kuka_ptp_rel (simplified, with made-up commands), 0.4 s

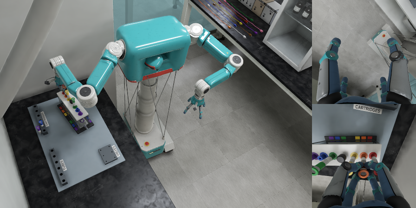R joints 68 51 119 130 97 93 -138, -14 -576 214, 0 0 -100, -85 53 0, 7, tips 0 -11 122, 10 0 122, 0 9 123, -11 0 122. L joints 67 43 -72 110 -104 87 -11, 394 139 152, 0 0 -100, 0 -100 0, 126, tips 0 73 123, 73 0 123, 0 -73 123, -73 0 123. Torso joints 509. Base. Camera 1141 -642 1483, -52 33 -79, 44 89 9

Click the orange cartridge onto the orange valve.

R: PTP_REL {A1 -0.20, A2 -0.20, A3 0.93, A4 -0.15, A5 0.70, A6 -0.49, A7 0.17}
R: GRIP(0.0)
R: SET_index({index_x 0.3, index_y 0.0, index_z 1.4})
R: SET_ring({ring_x -0.3, ring_y 0.0, ring_z 1.6})
L: PTP_REL {A1 0.03, A2 -0.06, A3 -0.01, A4 -0.03, A5 0.01, A6 0.03, A7 0.03}
